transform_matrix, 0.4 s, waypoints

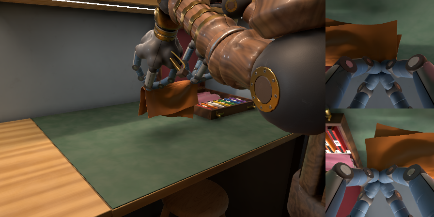R 530 -56 174, 56 7 -83, 47 80 38, 6, tips 0 -14 175, 11 -1 174, 0 11 175, -12 0 174. L 495 127 172, 57 -7 -82, -63 60 -50, 8, tips 0 14 176, 11 1 175, -1 -13 175, -11 -1 175. Base. Camera -223 471 324, 84 -46 -28, -47 -88 3
right matrix: -0.688 0.465 0.557 0.530 0.594 0.802 0.065 -0.056 -0.416 0.376 -0.828 0.174; gripper: 0.006; thumb: 0.000 -0.014 0.175; index: 0.011 -0.001 0.174; middle: 0.000 0.011 0.175; ring: -0.012 0.000 0.174
left matrix: -0.524 -0.631 0.573 0.495 -0.799 0.597 -0.072 0.127 -0.296 -0.495 -0.817 0.172; gripper: 0.008; thumb: 0.000 0.014 0.176; index: 0.011 0.001 0.175; middle: -0.001 -0.013 0.175; ring: -0.011 -0.001 0.175
base: 0.000 0.000 0.000

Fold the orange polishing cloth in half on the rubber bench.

right matrix: -0.697 0.471 0.541 0.529 0.591 0.805 0.060 -0.083 -0.407 0.361 -0.839 0.174; gripper: 0.000; thumb: 0.000 -0.011 0.174; index: 0.007 0.000 0.172; middle: 0.000 0.007 0.172; ring: -0.007 0.000 0.172
left matrix: -0.531 -0.634 0.562 0.496 -0.798 0.598 -0.080 0.101 -0.285 -0.491 -0.823 0.173; gripper: 0.000; thumb: 0.000 0.011 0.174; index: 0.006 0.000 0.172; middle: 0.000 -0.007 0.172; ring: -0.007 0.000 0.172
